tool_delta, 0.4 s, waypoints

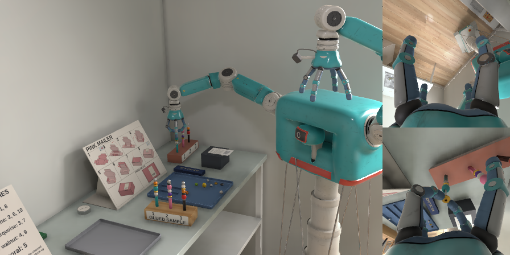R -109 732 2163, 0 100 0, 100 0 4, 12, tips 0 -13 111, 85 0 116, 0 12 111, -87 0 116. L 378 314 1231, -1 100 0, -75 -1 67, 126, tips 0 73 123, 73 0 123, 0 -73 123, -73 0 123. Base. Camera 1713, -1 31 95, 100 4 0

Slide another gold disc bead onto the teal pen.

R500499503500500500488t500502499i500500500m500497499r496500497 L499500500501500500500 B499500499
